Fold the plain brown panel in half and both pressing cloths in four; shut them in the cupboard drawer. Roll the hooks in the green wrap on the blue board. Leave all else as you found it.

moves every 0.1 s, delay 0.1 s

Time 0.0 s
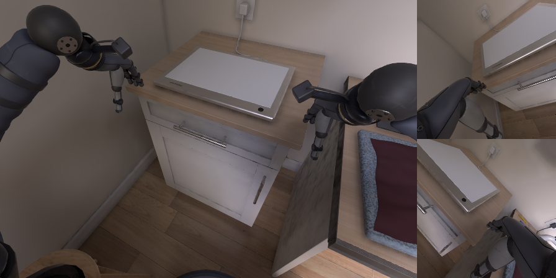C548 R560582327500600500522500598096t515488623i521606624m504606625r487607622l472604602e622558265 L445576359500600500478500402096t515512623i521394624m504394625r487393622l472396602e382568295 E512548

hold
E492499
E472496
E443491
E411485
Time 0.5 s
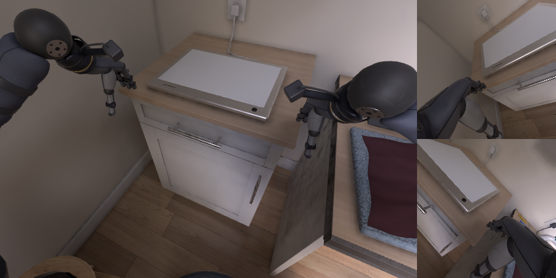C548 R554583330500600500516500599096t515488623i521606624m504606625r487607622l472604602e620559272 L437576355500600500484500401096t515512623i521394624m504394625r487393622l472396602e379569288 E509548

E382481
E360477
E346475
E341474
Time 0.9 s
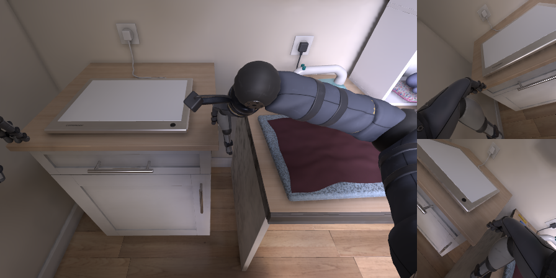C543 R498585343500600500467500594096t515488623i521606624m504606625r487607622l472604602e583561324 L383578309500600500533500406096t515512623i521394624m504394625r487393622l472396602e364571222 E480543

E347475
E362478
E385482
E415487
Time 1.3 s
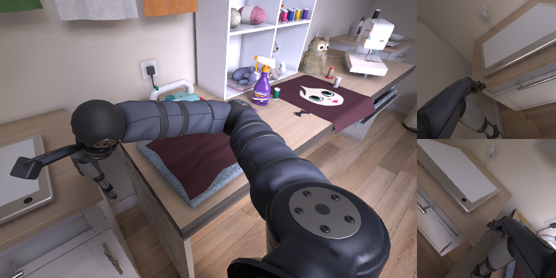C537 R428587318500600500417500556096t515488623i521606624m504606625r487607622l472604602e508563354 L356581222500600500583500445096t515512623i521394624m504394625r487393622l472396602e393573141 E443537

E449492
hold
hold
hold
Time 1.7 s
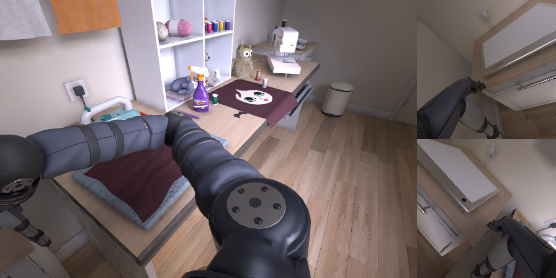C535 R408588299500600500406500535096t515488623i521606624m504606625r487607622l472604602e478564352 L360582189500600500594500465096t515512623i521394624m504394625r487393622l472396602e415574119 E430535

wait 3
E503498
E519484
E548459
E581431
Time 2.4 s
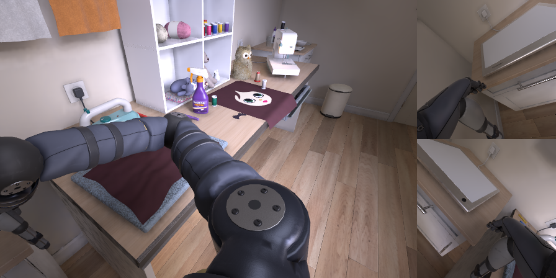C534 R409589300500600500407500536096t515488623i521606624m504606625r487607622l472604602e479565352 L360582191500600500593500464096t515512623i521394624m504394625r487393622l472396602e413575120 E431534

E604411
E609407
E593420
E561447
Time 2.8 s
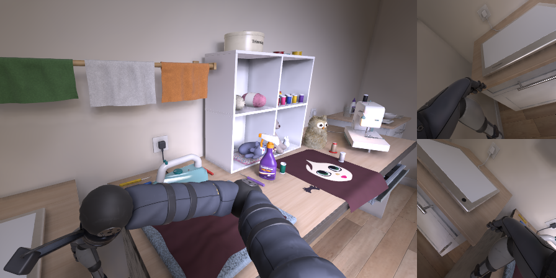C516 R444597326500600500427500568096t515488623i521606624m504606625r487607622l472604602e529573348 L357591243500600500573500432096t515512623i521394624m504394625r487393622l472396602e380584157 E453516

hold
hold
hold
hold
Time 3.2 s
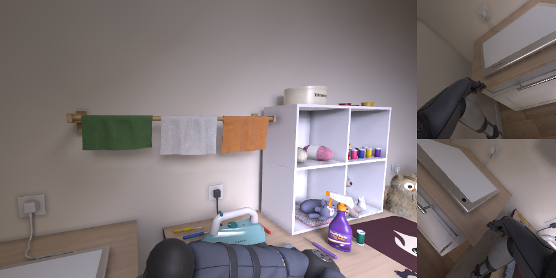C505 R467603335500600500443500582096t515488623i521606624m504606625r487607622l472604602e554579339 L365596272500600500557500418096t515512623i521394624m504394625r487393622l472396602e369589183 E465505

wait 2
E501501
E510505
E530513
E557524
E585537
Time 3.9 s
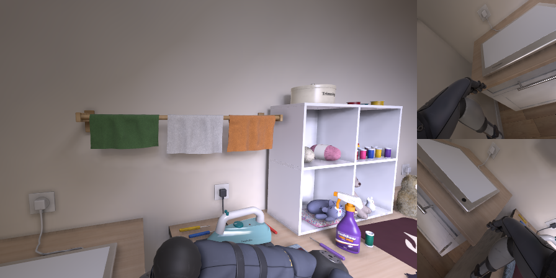C506 R472602336500600500447500585096t515488623i521606624m504606625r487607622l472604602e559578336 L367596278500600500553500416096t515512623i521394624m504394625r487393622l472396602e368588189 E467506

E612549
E635559
E653566
E665572
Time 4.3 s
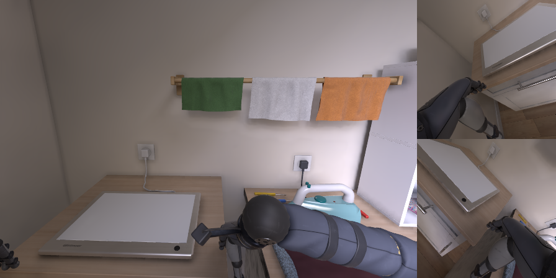C519 R530596334500600500494500600096t515488623i521606624m504606625r487607622l472604602e607572292 L411590334500600500506500400096t515512623i521394624m504394625r487393622l472396602e368582256 E496519

E672575
E673575
E667572
E655567
